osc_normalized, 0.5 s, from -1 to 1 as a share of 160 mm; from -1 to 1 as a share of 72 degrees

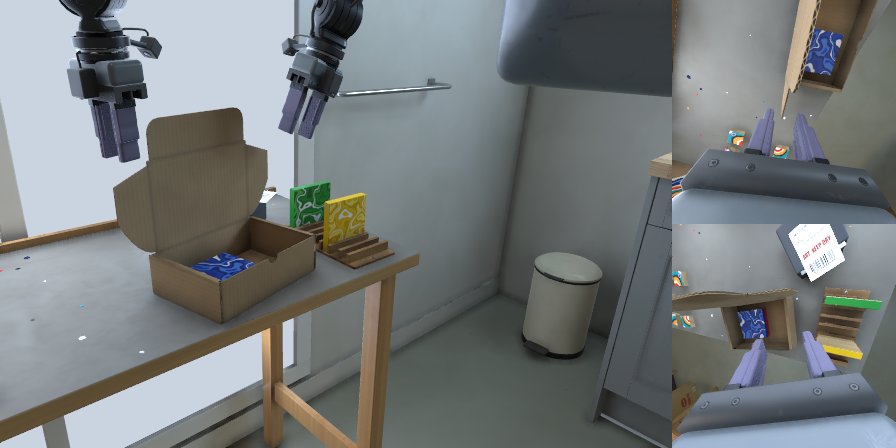R 513 -162 244, 20 29 -94, 5 -96 -29, 52. L 591 144 244, 0 -5 -100, -100 0 0, 30. Base. Camera -47 564 410, 51 -78 -36, -83 -55 3

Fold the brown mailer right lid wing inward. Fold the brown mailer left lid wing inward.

[0.274, 0.035, 0.006, -0.210, -0.075, 0.714, -0.10, 0.000, 0.000, 0.000, 0.000, 0.000, 0.000, 0.37, 0.000, 0.000, 0.000]
